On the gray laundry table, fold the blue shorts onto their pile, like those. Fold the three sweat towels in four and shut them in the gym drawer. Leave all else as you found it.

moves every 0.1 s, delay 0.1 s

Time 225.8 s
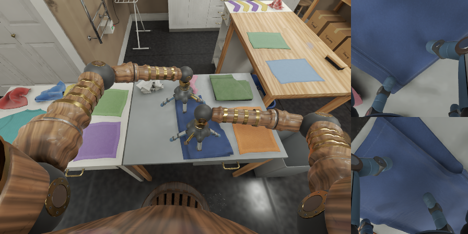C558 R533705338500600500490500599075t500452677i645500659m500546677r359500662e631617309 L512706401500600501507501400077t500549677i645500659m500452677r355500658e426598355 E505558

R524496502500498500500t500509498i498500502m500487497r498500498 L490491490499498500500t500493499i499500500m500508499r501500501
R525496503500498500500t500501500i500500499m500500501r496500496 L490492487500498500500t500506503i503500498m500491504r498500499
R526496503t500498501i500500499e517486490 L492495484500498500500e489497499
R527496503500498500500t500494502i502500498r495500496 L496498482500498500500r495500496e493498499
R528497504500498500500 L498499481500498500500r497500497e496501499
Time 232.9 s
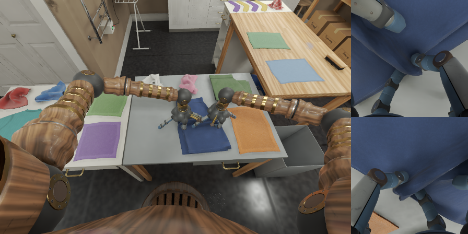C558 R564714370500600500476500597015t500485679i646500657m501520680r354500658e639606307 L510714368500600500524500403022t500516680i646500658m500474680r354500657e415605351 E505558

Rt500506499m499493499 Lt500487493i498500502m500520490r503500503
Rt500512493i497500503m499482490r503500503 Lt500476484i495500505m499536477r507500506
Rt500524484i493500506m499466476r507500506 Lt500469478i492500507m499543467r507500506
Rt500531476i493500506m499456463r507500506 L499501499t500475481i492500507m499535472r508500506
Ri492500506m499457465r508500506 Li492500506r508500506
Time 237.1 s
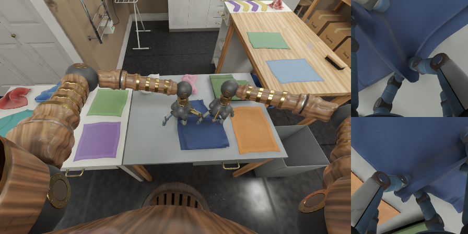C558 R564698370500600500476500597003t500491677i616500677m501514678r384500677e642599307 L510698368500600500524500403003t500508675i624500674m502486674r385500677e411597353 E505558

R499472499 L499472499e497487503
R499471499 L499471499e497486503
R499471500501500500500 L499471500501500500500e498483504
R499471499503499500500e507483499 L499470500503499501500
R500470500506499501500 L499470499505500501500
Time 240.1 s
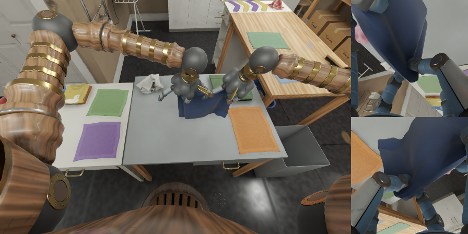C558 R564642372492594533476466591003t500492677i616500677m501514678r384500677e658574294 L509642371492594533523534409003t500508675i624500674m502485675r385500677e412559358 E505558

hold
hold
hold
hold
hold
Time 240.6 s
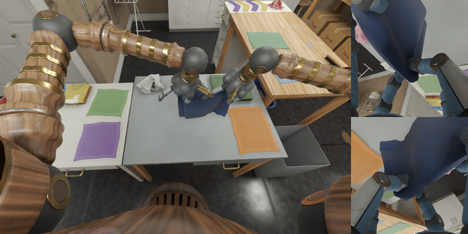C558 R564642372492594533476466591003t500492677i616500677m501515678r384500677e657574293 L509642370492594533523534409003t500508675i624500674m502485675r385500677e412559358 E505558

hold
hold
hold
hold
hold
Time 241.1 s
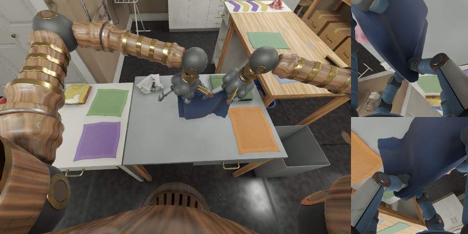C558 R564642372492594533476466591003t500492677i616500677m501515678r384500677e657574294 L509642370492594533523534409003t500508675i624500674m502485675r385500677e412559358 E505558

hold
hold
hold
hold
hold
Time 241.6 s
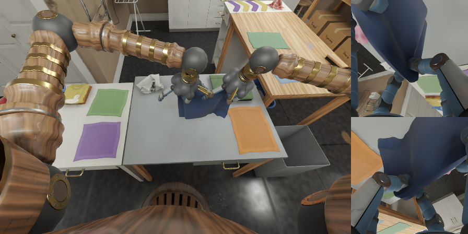C558 R564642372492594533476466591003t500492677i616500677m501515678r384500677e657574294 L509642370492594533523534409003t500508675i624500674m502485675r385500677e412559358 E505558

hold
hold
hold
hold
hold
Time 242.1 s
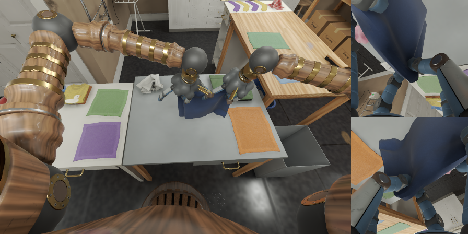C558 R564642372492594533476466591003t500492677i616500677m501515678r384500677e657574294 L509642370492594533523534409003t500508675i624500674m502485675r385500677e412559358 E505558

hold
hold
hold
hold
B500498500
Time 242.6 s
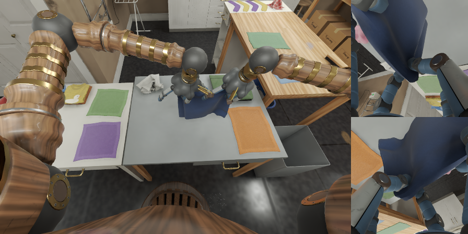C558 R564642372492594533476466591003t500492677i616500677m501515678r384500677e657574294 L509642370492594533523534409003t500508675i624500674m502485675r385500677e412559358 E505558

B501493501
B501485503
B502476505
B502468507
B503461508
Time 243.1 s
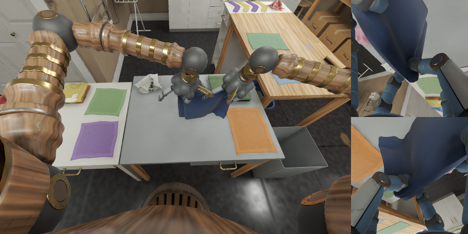C558 R564642372492594533476466591003t500492677i616500677m501515678r384500677e659574294 L510642371492594533524534409003t500508675i624500674m502485675r385500677e414559358 E505558

B504455509
B505450511
B505446512
R500499499 B505443512
B505442512
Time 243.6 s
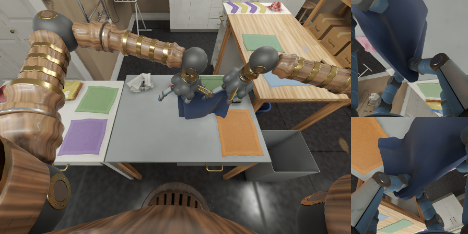C558 R564642372492594533476466591003t500492677i616500677m501515678r384500677e655574293 L509642371492594533523534409003t500508675i624500674m502485675r385500677e410559358 E505558

B505442512
B505442512
B504443512
B504447511
B504452510
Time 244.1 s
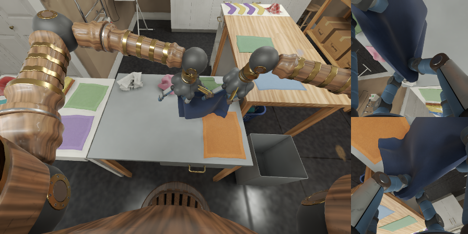C558 R564642372492594533477466591003t500492677i616500677m500515678r384500677e654574293 L509642371492594533523534409003t500508675i624500674m502485675r385500677e410559358 E505558

B504457509
B503463508
B502470506
B502478505
B501487503
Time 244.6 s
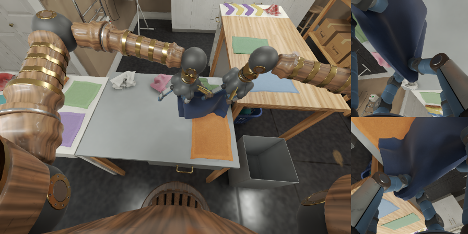C558 R563642372492594533477466591003t500492677i616500677m500515678r384500677e655574293 L508642370492594533523534409003t500508675i624500674m502485675r385500677e410559358 E505558

B500495501
hold
hold
hold
hold
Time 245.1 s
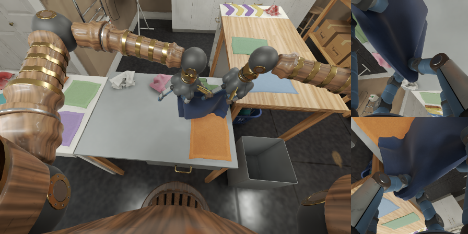C558 R564642372492594533476466591003t500492677i616500677m500515678r384500677e658574294 L509642371492594533524534409003t500508675i624500674m502485675r385500677e412559358 E505558

hold
hold
hold
hold
hold
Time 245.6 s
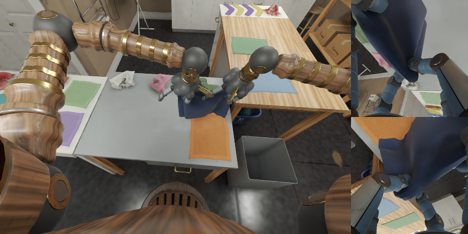C558 R564642372492594533477466591003t500492677i616500677m500515678r384500677e657574293 L509642370492594533523534409003t500508675i624500674m502485675r385500677e412559358 E505558

R499499499
hold
hold
hold
hold
R499498500 L499499500
